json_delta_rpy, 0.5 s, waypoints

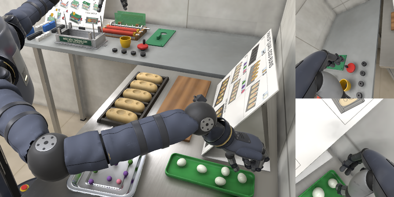R 668 -549 64, 17 -4 -98, 95 -25 18, 26, tips 15 26 124, 24 67 125, 6 67 125, -10 40 65, -21 39 59. L 501 280 254, 0 0 -100, -100 0 0, 96, tips 15 12 123, 21 -106 124, 4 -106 125, -13 -107 122, -28 -104 102. Camera 291 -941 605, 24 79 -56, 96 -30 -1

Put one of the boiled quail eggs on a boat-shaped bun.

{"right": {"position": {"x": 0.8, "y": 0.7, "z": -41.8}, "rotation": {"roll": 0.0, "pitch": 0.1, "yaw": 0.8}, "thumb": {"thumb_x": 0.1, "thumb_y": -0.7, "thumb_z": -0.3}, "index": {"index_x": 0.0, "index_y": -0.3, "index_z": -0.1}, "middle": {"middle_x": 0.5, "middle_y": 0.3, "middle_z": 0.3}, "ring": {"ring_x": 0.3, "ring_y": 0.0, "ring_z": 0.9}, "little": {"little_x": 0.2, "little_y": 0.2, "little_z": -0.1}}, "left": {"position": {"x": 0.0, "y": 0.3, "z": -0.1}}}
